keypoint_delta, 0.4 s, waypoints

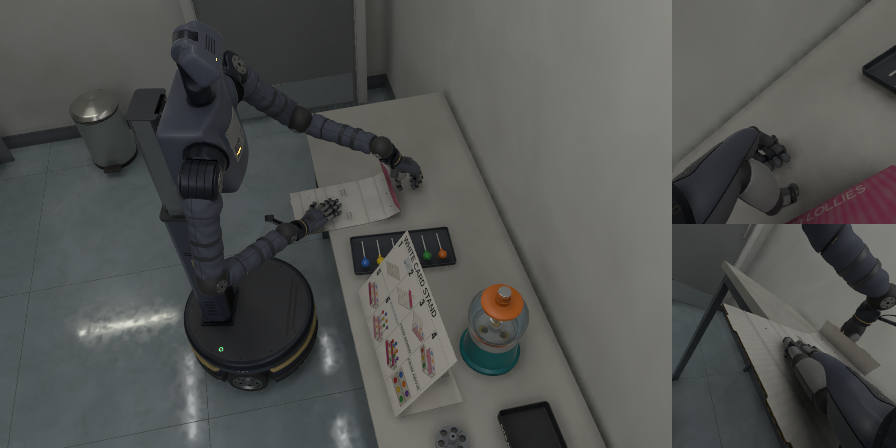R -160 1741 1404, 22 93 28, 57 -36 74, 31, tips 56 104 74, 27 144 96, 4 155 100, -18 146 96, -40 122 86. L 157 1671 1514, -7 100 -1, -97 -7 -21, 31, tips 15 -23 124, 21 -69 125, 4 -70 125, -13 -70 122, -28 -72 110. Base. Camera 2453, -4 78 63, 100 6 0

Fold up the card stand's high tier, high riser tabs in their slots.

R503512503496499497478516473t499500500i500493506m501488512r500491509l500501499 L484501491477494497486503497t500500500i500500500m499499500r500501499l500500500 B500500500
